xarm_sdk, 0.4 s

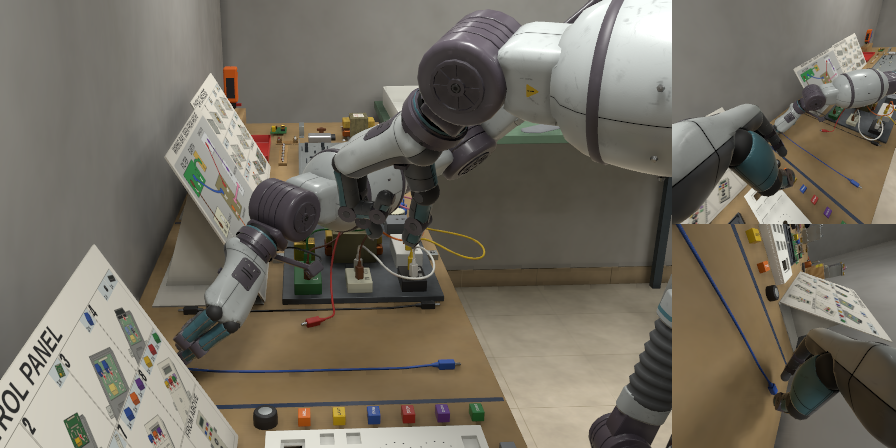R 832 143 38, 70 -3 -71, 6 100 1, 11, tips 21 36 153, 23 81 155, 9 54 92. L 557 318 279, -16 -29 -94, -87 50 0, 12, tips 22 -35 153, 23 -81 154, 8 -54 93. Base. Camera 658 1147 582, -4 -94 -34, -100 5 0
right.set_servo_cartesian([831.9, 143.3, 37.6, 179.0, 44.7, 175.8])
right.set_gripper_position(80)
right.move_thumb(21.2, 35.7, 153.0)
right.move_index(23.0, 80.6, 154.9)
right.move_middle(8.9, 54.0, 92.4)
left.set_servo_cartesian([557.2, 317.9, 278.6, -179.8, -19.3, -119.9])
left.set_gripper_position(85)
left.move_thumb(21.6, -35.4, 152.9)
left.move_index(23.1, -81.1, 154.4)
left.move_middle(8.2, -54.1, 92.8)
base.move(0.0, 0.0, 0.0)

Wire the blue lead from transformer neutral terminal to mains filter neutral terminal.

right.set_servo_cartesian([841.2, 143.6, 19.0, 179.0, 44.9, 175.8])
right.move_thumb(21.0, 35.5, 153.0)
right.move_index(22.4, 80.6, 155.0)
right.move_middle(8.9, 54.1, 92.5)
left.set_servo_cartesian([557.0, 317.8, 278.7, -179.7, -19.3, -119.9])
left.move_thumb(21.6, -34.8, 152.9)
left.move_index(23.4, -81.6, 154.7)
left.move_middle(8.1, -54.1, 92.5)
base.move(0.1, 0.1, 0.0)
